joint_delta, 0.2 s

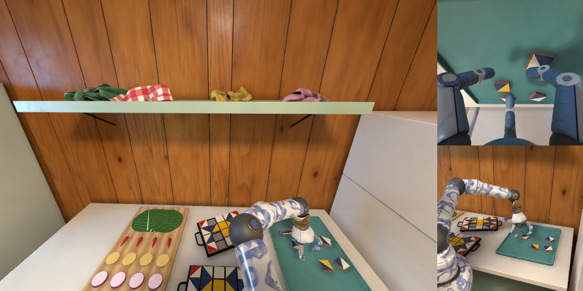R joints -23 67 -71 88 54 62 -19, 549 -222 64, -4 -26 -97, 83 -54 11, 59, tips 0 -37 139, 33 20 140, -32 19 139. Torso joints 503. Base. Camera 33 154 768, 94 3 -35, 4 -100 0

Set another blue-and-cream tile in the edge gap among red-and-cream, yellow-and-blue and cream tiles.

R564490521482500464387500t500500500i500500500m500500500 B500500500
